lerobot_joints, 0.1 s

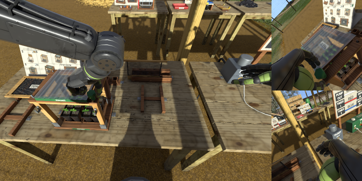R joints 112 101 -105 131 55 -44 108, 455 -361 315, 57 58 -58, 71 -70 0, 79, tips 15 0 124, 21 94 125, 4 94 125, -12 93 122, -28 95 107. L joints 131 24 -120 120 102 -101 157, 385 173 277, 3 4 -100, -26 -96 -5, 42, tips 15 -18 124, 24 -75 125, 6 -75 125, -10 -40 66, -22 -39 60. Torso joints 461. Base. Head 2 48. Camera 101 1 608, 67 3 -74, 4 -100 0
{"right_j1.pos": 111.8, "right_j2.pos": 101.4, "right_j3.pos": -104.7, "right_j4.pos": 131.3, "right_j5.pos": 54.9, "right_j6.pos": -44.5, "right_j7.pos": 108.0, "right_grip.pos": 82, "right_thumb_x.pos": 14.6, "right_thumb_y.pos": 0.1, "right_thumb_z.pos": 124.4, "right_index_x.pos": 21.4, "right_index_y.pos": 93.7, "right_index_z.pos": 125.2, "right_middle_x.pos": 3.8, "right_middle_y.pos": 93.6, "right_middle_z.pos": 125.3, "right_ring_x.pos": -12.5, "right_ring_y.pos": 93.5, "right_ring_z.pos": 121.8, "right_little_x.pos": -27.8, "right_little_y.pos": 95.5, "right_little_z.pos": 106.8, "left_j1.pos": 130.7, "left_j2.pos": 23.8, "left_j3.pos": -120.1, "left_j4.pos": 120.4, "left_j5.pos": 102.1, "left_j6.pos": -100.5, "left_j7.pos": 157.2, "left_grip.pos": 44, "left_thumb_x.pos": 15.1, "left_thumb_y.pos": -18.4, "left_thumb_z.pos": 124.4, "left_index_x.pos": 23.6, "left_index_y.pos": -75.2, "left_index_z.pos": 125.2, "left_middle_x.pos": 6.3, "left_middle_y.pos": -75.5, "left_middle_z.pos": 125.4, "left_ring_x.pos": -9.7, "left_ring_y.pos": -40.2, "left_ring_z.pos": 65.6, "left_little_x.pos": -21.6, "left_little_y.pos": -39.0, "left_little_z.pos": 59.7, "t1.pos": 460.8, "forward.pos": 0.0, "left.pos": 0.0, "turn_left.pos": 0.0, "pan.pos": 2.4, "tilt.pos": 47.7}

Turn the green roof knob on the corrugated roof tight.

{"right_j1.pos": 111.8, "right_j2.pos": 101.4, "right_j3.pos": -104.7, "right_j4.pos": 131.3, "right_j5.pos": 54.8, "right_j6.pos": -44.6, "right_j7.pos": 108.1, "right_grip.pos": 82, "right_thumb_x.pos": 14.8, "right_thumb_y.pos": 0.8, "right_thumb_z.pos": 124.0, "right_index_x.pos": 21.4, "right_index_y.pos": 93.6, "right_index_z.pos": 125.2, "right_middle_x.pos": 4.4, "right_middle_y.pos": 94.0, "right_middle_z.pos": 125.3, "right_ring_x.pos": -12.5, "right_ring_y.pos": 93.7, "right_ring_z.pos": 122.0, "right_little_x.pos": -27.8, "right_little_y.pos": 95.7, "right_little_z.pos": 107.2, "left_j1.pos": 130.7, "left_j2.pos": 23.8, "left_j3.pos": -120.1, "left_j4.pos": 120.4, "left_j5.pos": 102.1, "left_j6.pos": -100.5, "left_j7.pos": 157.2, "left_grip.pos": 38, "left_thumb_x.pos": 15.2, "left_thumb_y.pos": -23.9, "left_thumb_z.pos": 124.4, "left_index_x.pos": 23.6, "left_index_y.pos": -70.2, "left_index_z.pos": 125.2, "left_middle_x.pos": 6.3, "left_middle_y.pos": -70.0, "left_middle_z.pos": 125.4, "left_ring_x.pos": -9.8, "left_ring_y.pos": -40.4, "left_ring_z.pos": 65.6, "left_little_x.pos": -21.4, "left_little_y.pos": -39.1, "left_little_z.pos": 59.8, "t1.pos": 460.8, "forward.pos": 0.0, "left.pos": 0.1, "turn_left.pos": 0.0, "pan.pos": 2.3, "tilt.pos": 47.7}
